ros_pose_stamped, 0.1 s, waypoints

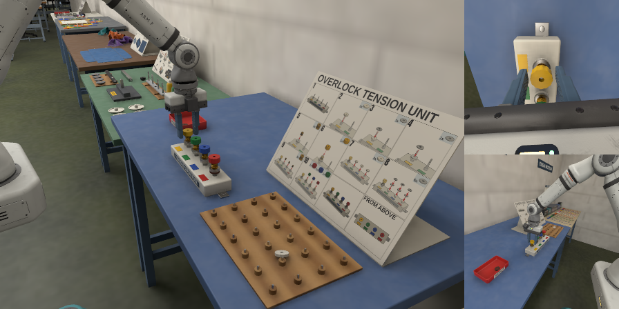R 571 -107 82, -1 0 -100, 100 -10 -1, 38. Camera 79 -982 497, 54 72 -44, 80 -60 -1
pose: {position: {x: 0.5712, y: -0.1070, z: 0.0821}, orientation: {x: -0.740, y: -0.672, z: 0.002, w: 0.003}}
gripper: {position: 0.0383}

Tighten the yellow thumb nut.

pose: {position: {x: 0.5705, y: -0.1068, z: 0.0831}, orientation: {x: -0.746, y: -0.666, z: 0.002, w: 0.003}}
gripper: {position: 0.0163}
